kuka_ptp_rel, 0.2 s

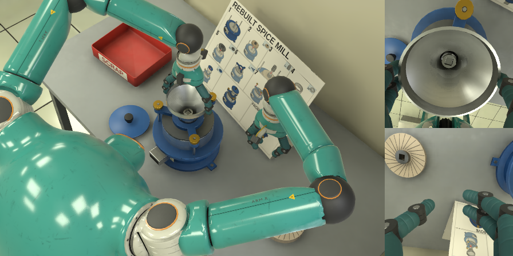R joints 98 73 -81 108 102 -84 -35, 440 -239 203, 0 0 -100, 0 100 0, 37, tips 0 -28 145, 12 26 147, -12 26 147. L joints 120 40 -95 97 -67 75 -14, 427 12 231, 1 0 -100, 2 -100 0, 119, tips 0 69 145, 12 -67 146, -12 -67 147. Torso joints 479. Base. Camera -293 -529 1382, 46 34 -82, 60 -80 1

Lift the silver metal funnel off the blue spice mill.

R: GRIP(37.3)
L: GRIP(101.9)
L: SET_thumb({thumb_x 0.0, thumb_y -12.5, thumb_z 1.7})
L: SET_index({index_x 0.0, index_y 8.9, index_z 1.3})
L: SET_middle({middle_x 0.0, middle_y 8.2, middle_z 0.9})
